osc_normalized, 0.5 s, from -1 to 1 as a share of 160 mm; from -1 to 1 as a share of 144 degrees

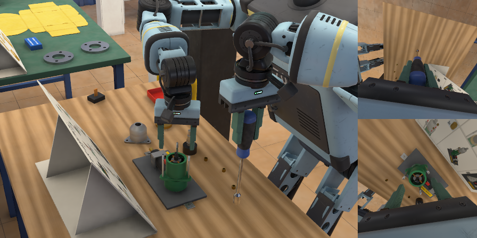R 450 1 150, 0 0 -100, 86 -50 0, 68. L 437 273 334, 1 0 -100, 100 -1 1, 29. Base. Camera 925 925 849, -39 -76 -51, -89 45 2

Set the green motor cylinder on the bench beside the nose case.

[0.006, -0.001, -0.240, 0.000, 0.000, 0.000, -0.24, 0.000, 0.000, 0.000, 0.000, 0.000, 0.000, 1.00, 0.000, 0.000, 0.000]
